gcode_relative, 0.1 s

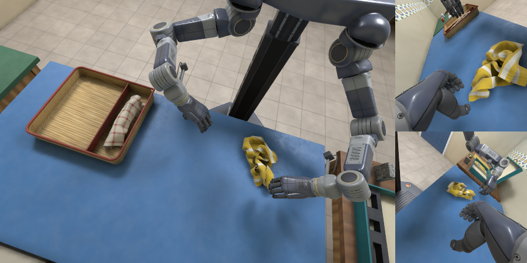R 446 -242 167, 1 0 -100, 0 100 0, 62, tips 15 8 125, 21 85 125, 4 85 125, -13 86 122, -28 88 109. L 561 155 90, 0 0 -100, -18 98 0, 42, tips 15 -18 124, 21 -75 125, 4 -75 125, -13 -76 122, -27 -78 109. Base. Camera 815 -169 817, -45 -7 -89, -32 94 9

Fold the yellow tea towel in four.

T1 G91 G1 X0.0 Y0.0 Z0.0 A0.0 B0.0 C0.0 S62.2
T2 G91 G1 X1.2 Y-2.1 Z-9.5 A0.0 B0.0 C0.0 S41.7
